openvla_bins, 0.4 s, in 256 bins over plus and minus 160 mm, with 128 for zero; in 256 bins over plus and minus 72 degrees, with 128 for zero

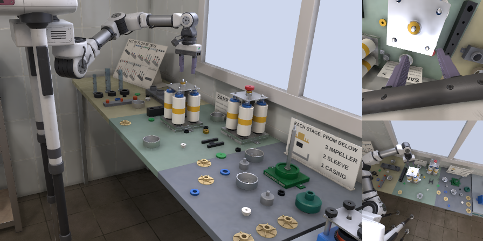R 29 -233 1514, -3 93 36, -84 -22 50, 53. Base. Camera 588, 4 -93 -36

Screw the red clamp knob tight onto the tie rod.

139 133 160 129 104 119 122 128 128 128
